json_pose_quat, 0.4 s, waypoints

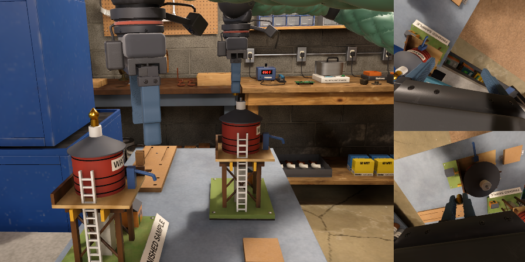R 583 -510 287, 0 0 -100, 33 94 0, 17. L 858 -159 298, 0 0 -100, 0 100 0, 110. Base. Camera 922 327 416, -26 -93 -26, -96 28 -2
{"right": {"position": [0.583, -0.510, 0.287], "rotation": [0.000, 0.166, 0.986, -0.002], "gripper": 0.017}, "left": {"position": [0.858, -0.159, 0.298], "rotation": [0.002, 0.001, -1.000, -0.001], "gripper": 0.110}, "base": [0.000, 0.000, 0.000]}

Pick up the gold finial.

{"right": {"position": [0.596, -0.447, 0.302], "rotation": [0.000, 0.166, 0.986, 0.002], "gripper": 0.000}, "left": {"position": [0.858, -0.160, 0.298]}}
